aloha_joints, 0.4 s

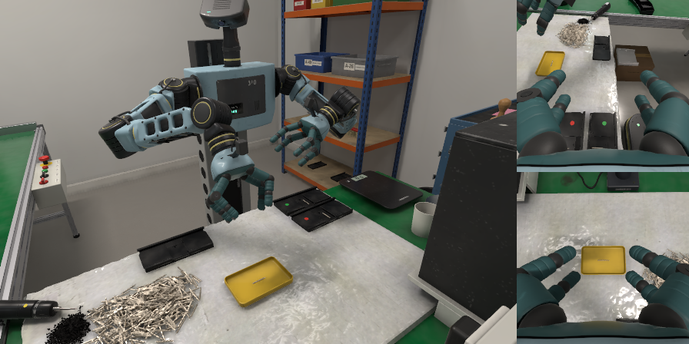R joints 69 52 -57 95 -126 75 -53, 645 -280 165, 64 0 -77, 0 -100 0, 60, tips 19 -38 120, 19 38 120, -19 38 120, -19 -38 120. L joints 51 23 -40 99 92 -72 55, 474 -59 194, -3 -88 -47, -100 1 5, 92, tips 19 54 131, 19 -54 131, -19 -54 131, -19 54 131. Torso joints 577. Camera 1089 -515 493, -78 46 -43, 52 85 -4
[0.881, 0.395, -0.702, 1.724, 1.612, -1.253, 0.965, 0.82, 0.019, 0.054, 0.131, 0.019, -0.054, 0.131, -0.019, -0.054, 0.131, -0.019, 0.054, 0.131, 1.200, 0.901, -0.987, 1.655, -2.200, 1.301, -0.924, 0.54, 0.019, -0.038, 0.120, 0.019, 0.038, 0.120, -0.019, 0.038, 0.120, -0.019, -0.038, 0.120, 0.577]

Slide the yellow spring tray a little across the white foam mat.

[0.879, 0.395, -0.704, 1.721, 1.611, -1.250, 0.960, 0.82, 0.019, 0.054, 0.131, 0.019, -0.054, 0.131, -0.019, -0.054, 0.131, -0.019, 0.054, 0.131, 1.196, 0.900, -0.988, 1.653, -2.202, 1.295, -0.924, 0.54, 0.019, -0.038, 0.121, 0.019, 0.039, 0.120, -0.019, 0.039, 0.120, -0.019, -0.038, 0.120, 0.536]
